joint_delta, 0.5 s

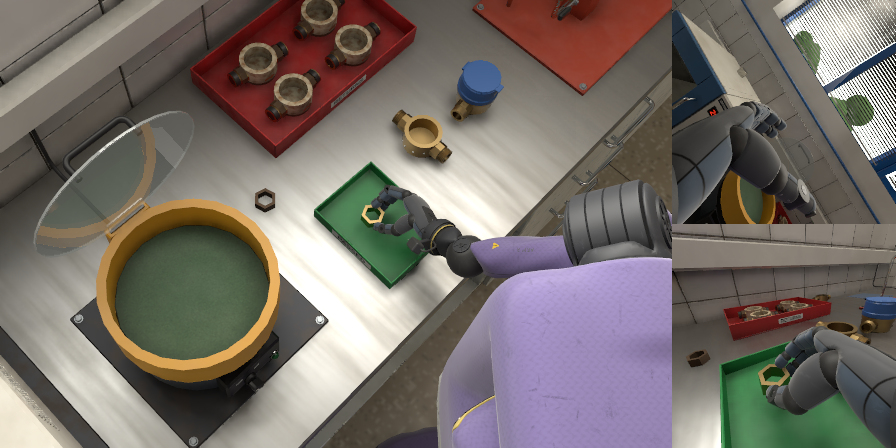R joints -35 13 13 91 -61 -33 157, 224 -518 38, 70 -12 -70, -6 -99 11, 25, tips 18 22 105, 26 63 107, 7 63 107. L joints 17 27 -24 128 59 -32 84, 413 51 496, -3 -98 17, -100 4 8, 83, tips 17 11 104, 26 -92 107, 7 -92 107. Torso joints 606. Camera 394 113 1408, -6 -41 -91, -100 1 6

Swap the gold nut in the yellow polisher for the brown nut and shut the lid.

R522481504438409524577499t500499500i500501500m500501500
